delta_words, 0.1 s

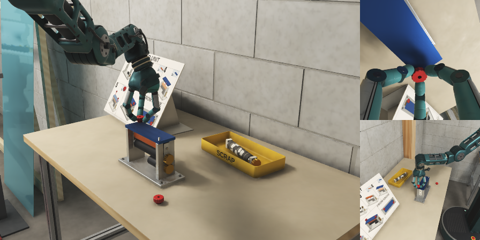R -126 402 1176, -16 98 9, -88 -18 45, 22, tips 0 -20 152, 16 9 151, -17 10 152. Base. Camera 552, 0 33 94, 100 0 0

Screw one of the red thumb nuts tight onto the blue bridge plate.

R right 1 up 1 tipnear 1 cw 30 close 15t500506497i492495496m510494495 B500500500
